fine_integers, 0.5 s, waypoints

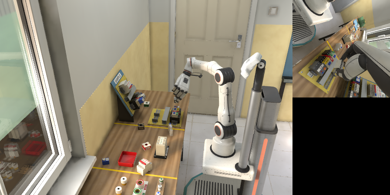R 423 -272 173, 49 -1 -87, -12 99 -8, 20, tips 20 39 176, 21 96 178, 10 65 89, -15 61 79, -31 59 72. Camera 184 1550 1215, 22 -84 -49, -97 -24 -3
42305,-27183,17275,-1897,26298,-676,2008,2016,3873,17610,2140,9569,17775,960,6451,8874,-1470,6134,7933,-3138,5943,7211

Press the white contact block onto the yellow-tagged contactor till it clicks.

42854,-26316,13233,-389,26140,46,473,2521,7874,16113,2779,5478,16172,962,6453,8866,-1503,6180,7894,-3072,5935,7213
